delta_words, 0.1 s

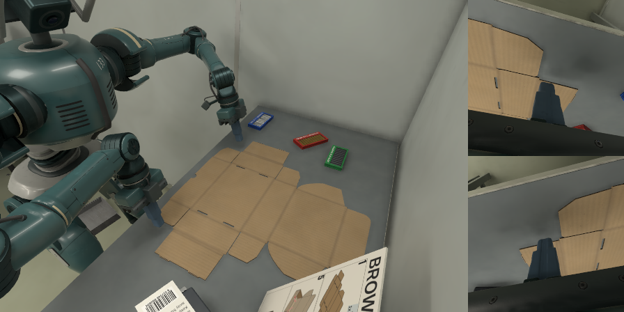R -172 556 464, 27 95 -14, 47 -1 88, 0. L 31 547 829, 28 95 -15, 47 1 88, 0. Base. Camera 596, 2 60 80, 100 -3 0

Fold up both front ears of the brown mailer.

R right 1 down 20 away 3 tipnear 1 tipright 2 L right 1 down 30 away 6 cw 1 tipright 1 B500500500
